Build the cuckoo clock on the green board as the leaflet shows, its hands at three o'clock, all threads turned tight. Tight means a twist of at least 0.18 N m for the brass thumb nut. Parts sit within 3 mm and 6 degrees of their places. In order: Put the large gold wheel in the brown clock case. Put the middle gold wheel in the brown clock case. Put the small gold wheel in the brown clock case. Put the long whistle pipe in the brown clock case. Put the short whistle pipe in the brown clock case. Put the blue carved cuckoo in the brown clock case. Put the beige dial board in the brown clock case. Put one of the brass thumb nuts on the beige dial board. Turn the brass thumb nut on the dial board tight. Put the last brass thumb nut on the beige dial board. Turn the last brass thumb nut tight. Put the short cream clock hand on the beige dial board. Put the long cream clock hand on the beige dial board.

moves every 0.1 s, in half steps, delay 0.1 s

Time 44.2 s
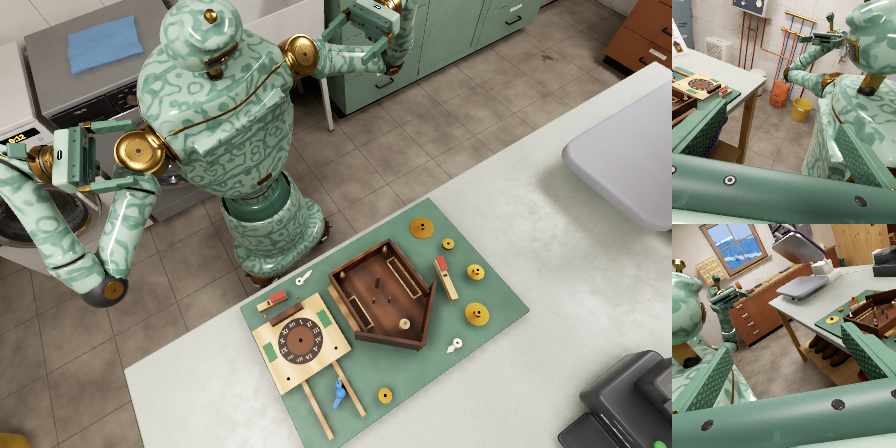C562 R398621354598508520518521404110e359677306 L496622424433515428427496568110e529680492

hold
R499494501e490500504 L499494501
R497484503e472498514 L497484503e495482510
R496470504499500499500e462490521 L496470504499500499500e491464517
R494458505e459478524 L494458505e489450521
R497448503e456466523 L497448503e492440521
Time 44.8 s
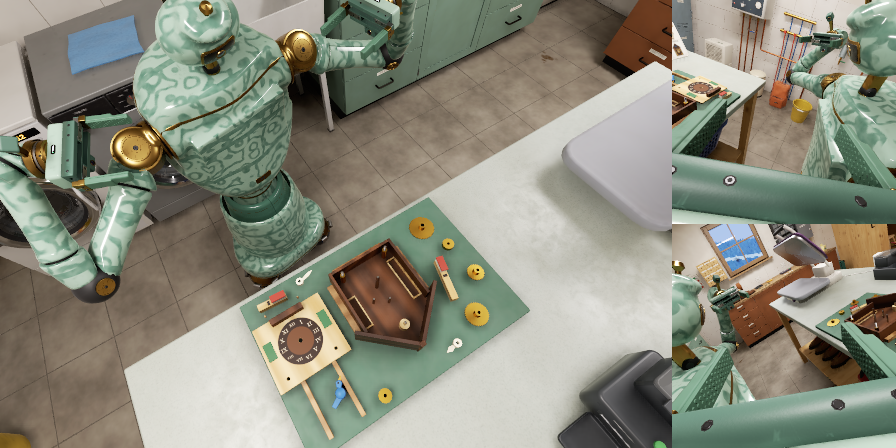C562 R398614354598508521519521404110e352674310 L495616425433515428427497568110e528673495

R499450501e464464522 L499448501e492442515
R499456501e475468520 L499454501e491450514
R499458501e479470519 L500458500e490454512
R500458500e479468519 L500460500e491454511
R500460500e481468518 L500460500e491454511
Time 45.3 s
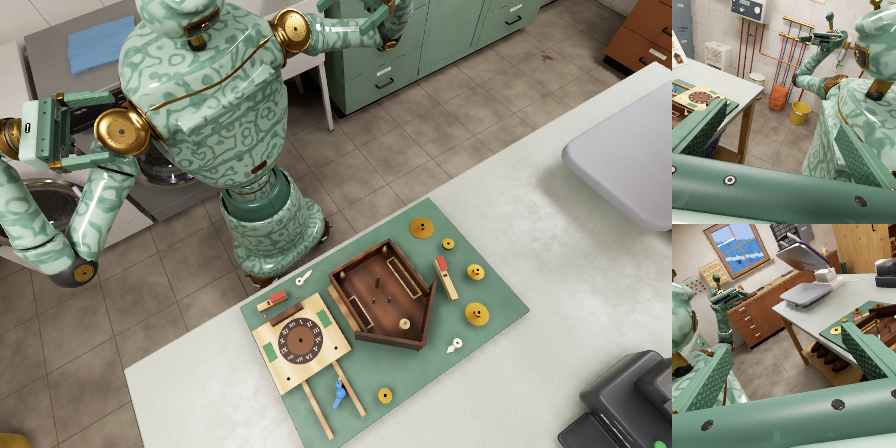C562 R398602355598508521519521404110e345665315 L495604425432515428427496568110e526659499

R500460500e481466518 L500458500e491452511
R499458499e481464518 L500458500e491452511
R499458499e478464517 L500458500e492452510
R501460499e479464516 L501460499e492454510
R501464499e481468518 L501464499e492456510
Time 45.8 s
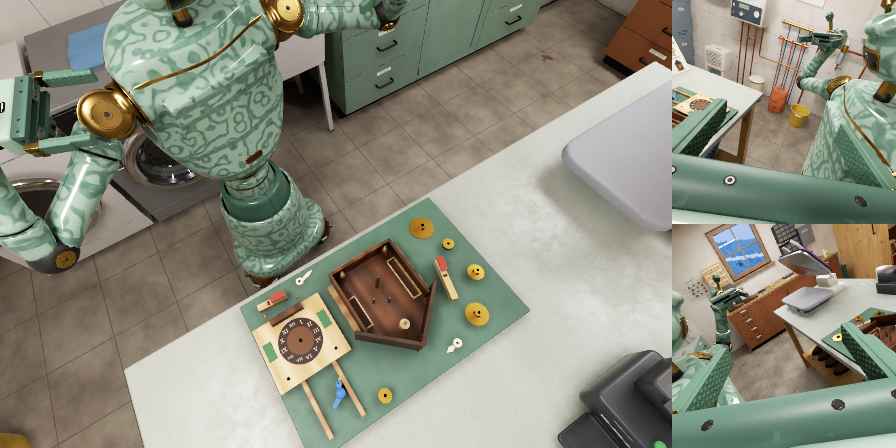C562 R398591354597508521519521404110e339656320 L495593425433515428427496568110e524646501

R501464499500502500500e479468519 L501466499e491456511
R501472499e483476520 L501472499e490462512
R501484499e486488518 L501484499501500501500e491476511
R500496497501500501500e490498509 L501496499
Re494500503
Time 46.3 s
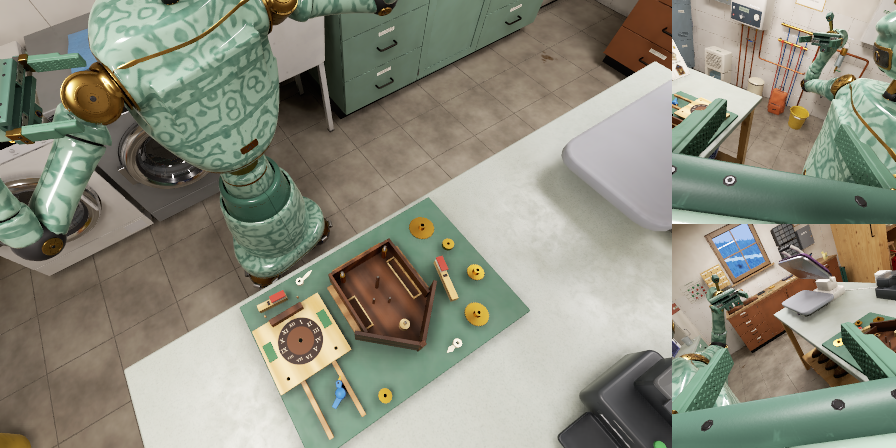C562 R398586354598508521518521404110e335651324 L496587424432515428427496568110e522638504

hold
hold
hold
B501501500
B503502499
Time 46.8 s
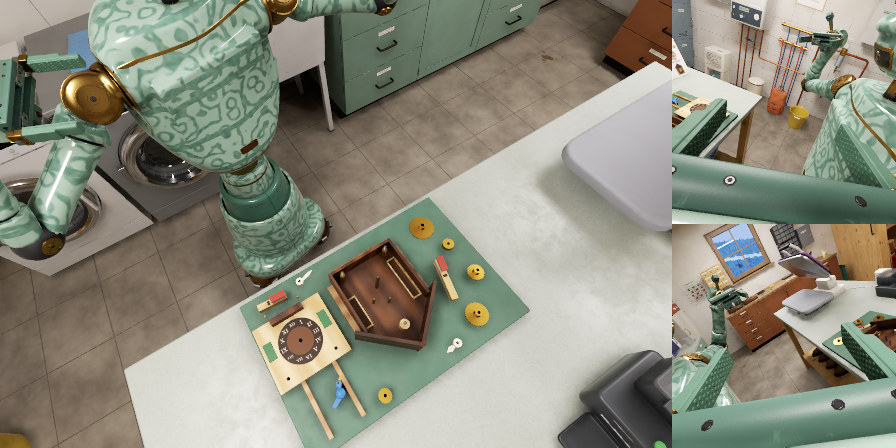C562 R398586354598508521518522404110e335651324 L496587424432515428427496568110e522638504

B507505497
B510507495
B514509494
B517512493
B520514492
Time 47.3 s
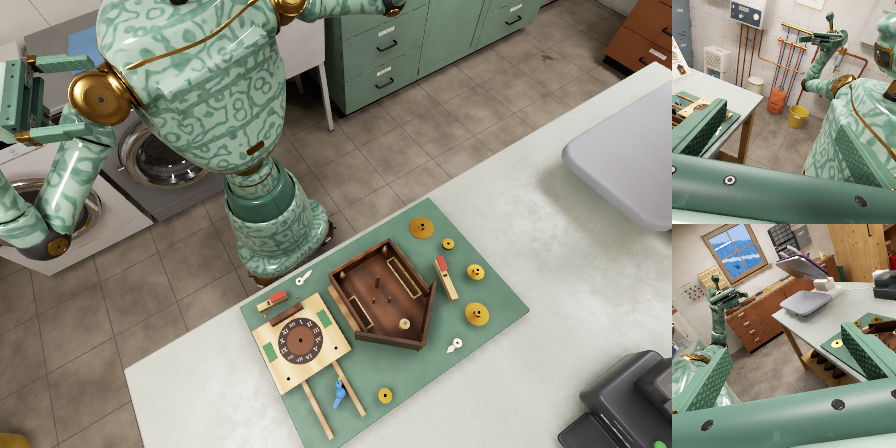C562 R404586352598508519517522404110e340651324 L503587421431515429428496569110e530638500

B523516490
B526518489
B528520488
B529521488
B531522487
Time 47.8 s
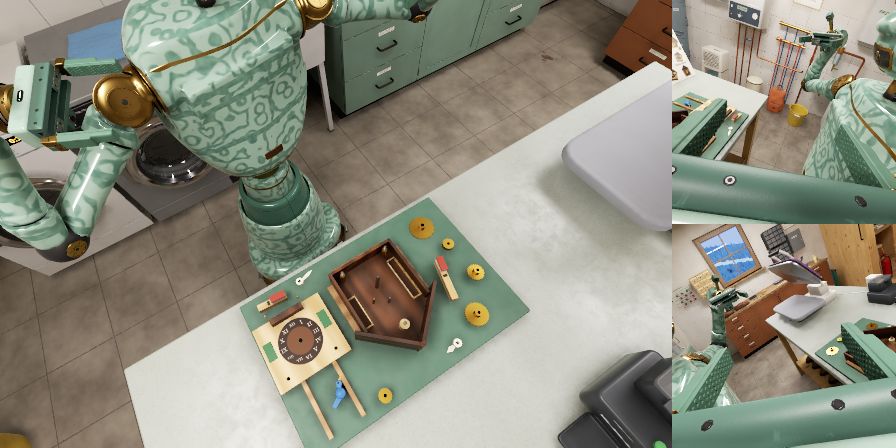C562 R417586349599508515513522403110e352651323 L518587413428515432431496572110e549638491

B533523486
B534523486
B535524486
B535524485
B534524485
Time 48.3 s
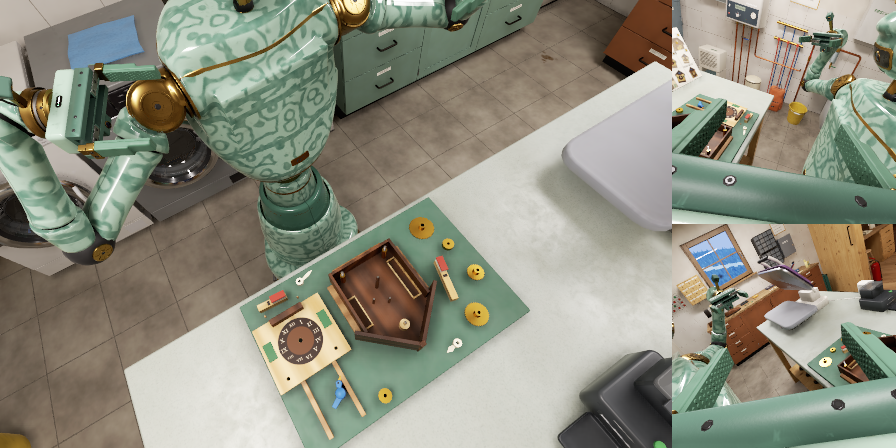C562 R434586343599508509508522403110e367651321 L538587402425515436435496576110e573638478

B534524486
B533523486
B532522487
B530521487
B528520488
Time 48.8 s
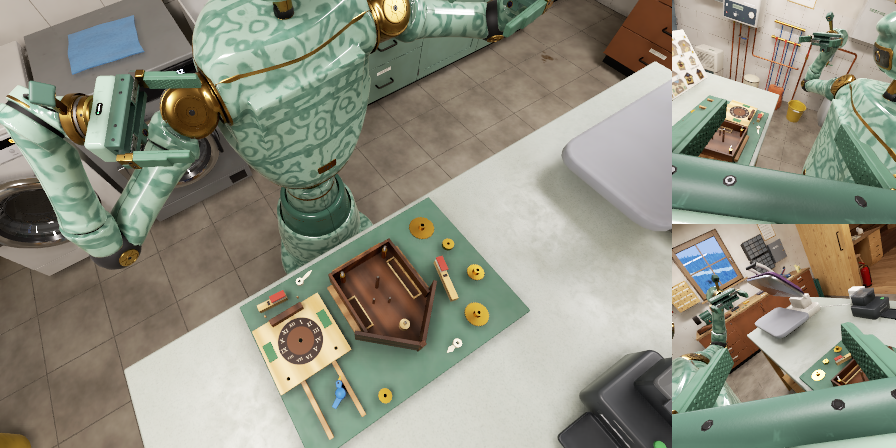C562 R449586337600508504503522402110e382651318 L557587391422515440439495579110e595638465

B526518489
B524516490
B521515491
B518513493
B515510494
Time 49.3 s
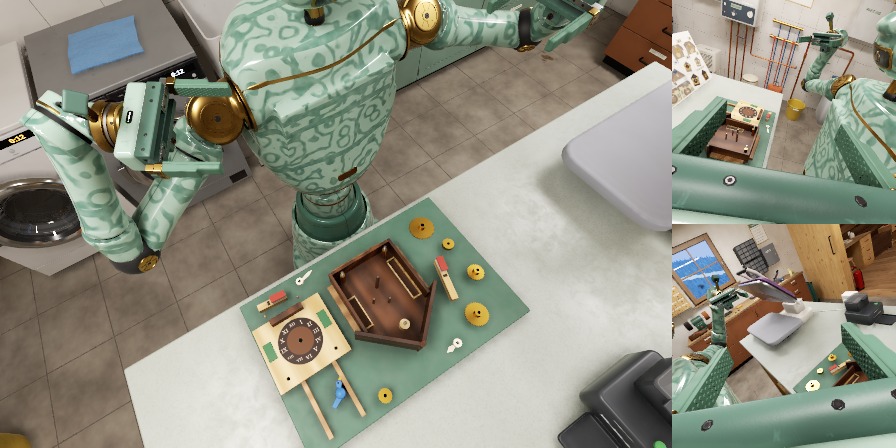C562 R460586332600508501499522402110e392651316 L569587382420515443441495581110e610638455

B511508495
B508506496
B505503498
hold
hold
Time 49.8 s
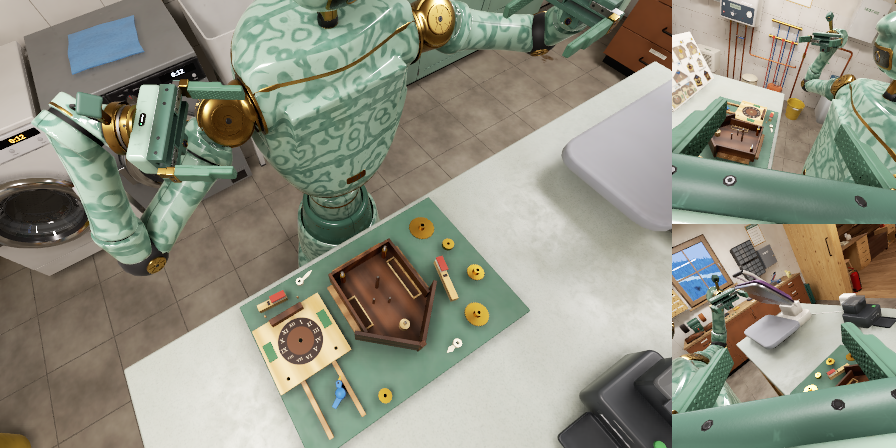C562 R463586331600508500498522402110e395651315 L573587379419515444442495582110e615638452

hold
hold
hold
R505508490500502503500 L496510493504500499500
R511520476500504506500 L489526485510498496500
R523538457497506511500 L481548474519498494500
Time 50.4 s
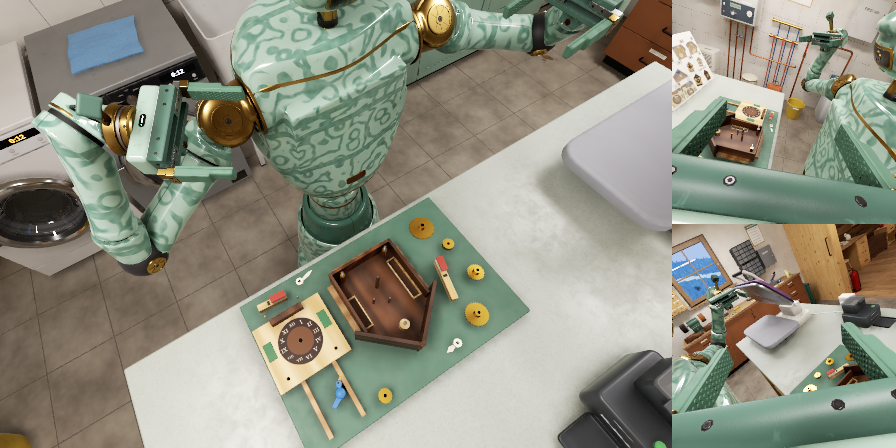C562 R464587329600510499497521402110e395652316 L573589378419517444442494581110e615638452

R532554441496508517493 L475568463524496491493
R534566428496512520500 L469584460527496489500
R533572421496514522481 L465592462528498486480
R531574421497514524500 L463594466525500483500
R528576418497516527480 L463596469524500481481
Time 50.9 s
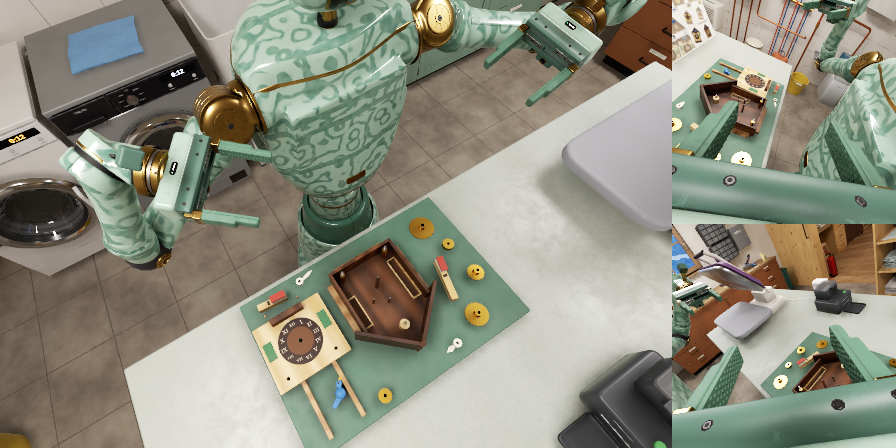C562 R472603312596525490486517402084e391656322 L565610368423537448439482577083e616637450

R525578418499516528500 L463598471521502481500
R521578419499516528480 L463598471517504480480
R518578419499518528500e485470498 L464598473515504478500
R515578416500518530496 L466598474512504478490
R512578416502518528500 L467598476510504478500
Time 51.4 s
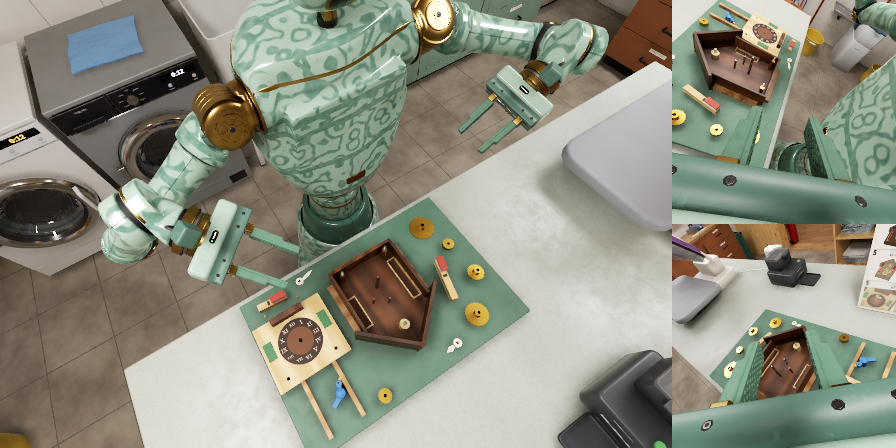C562 R479624290585548478469510405040e386648322 L555636360430559459438480576034e616641440

R509578418502518528500 L467598476507506478500
R509578418503518530500e513464469 L470598476504508478500
R508576420504518529500e533482462 L473600476502508479500
R511572423506516527500 L476602476500508479500
R510566431506514524500 L476600476498510477500
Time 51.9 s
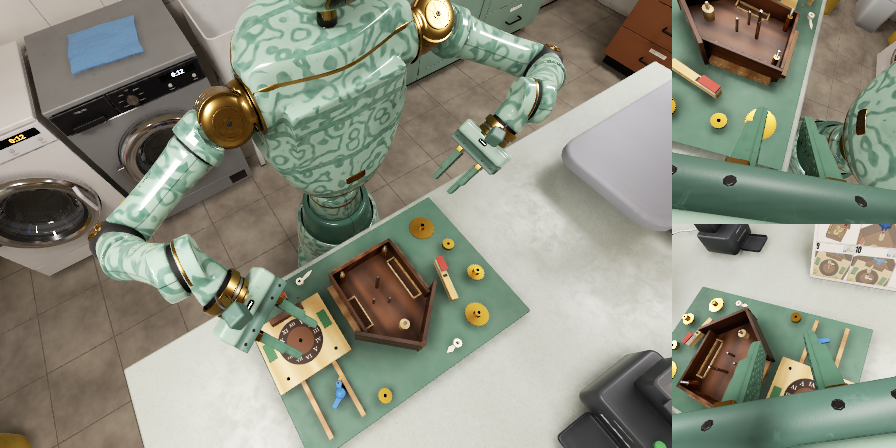C562 R482645269565569469454504411040e391642314 L547663354440573466440487579034e613649430

R508546449503512519500 L478594482497510479500
R504528466501508513500 L482586486497510481500
R502510485 L488562492496506487500
R500502497 L492538497496504490500
L497520500
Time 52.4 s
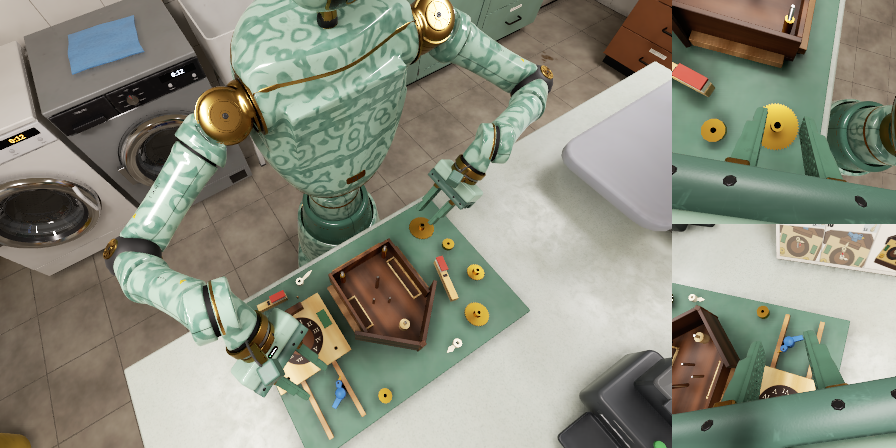C562 R483654259554578467448500415040e397642310 L543685350450581469445498584034e609655425

hold
L500500500
hold
hold
hold
R492502510503504503500 L499498501501506499500
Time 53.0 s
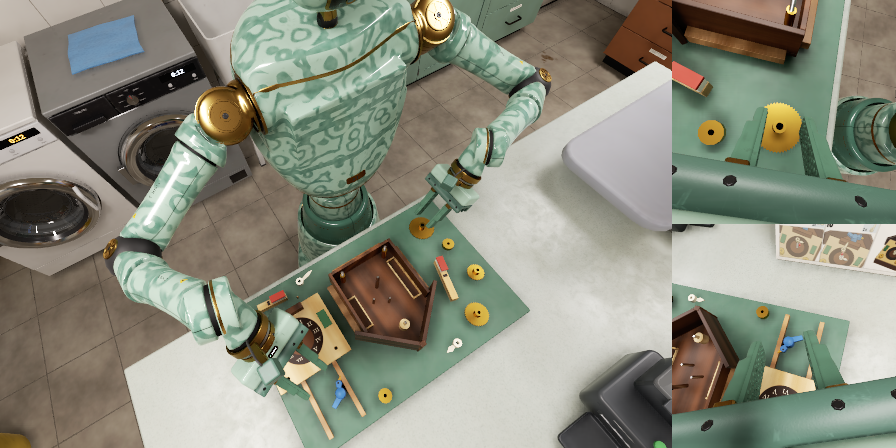C562 R483654259554577466448499415040e397642310 L542686349451582469446500584034e609655425

R483506523507510507500 L499496501503512497500
R468518545512516516500 L500496503503522494500
R456530562516520523507 L500496503502530493500
R447540575521524526500 L501500501502534493500
R444544584524526527506 L501502501503534492500
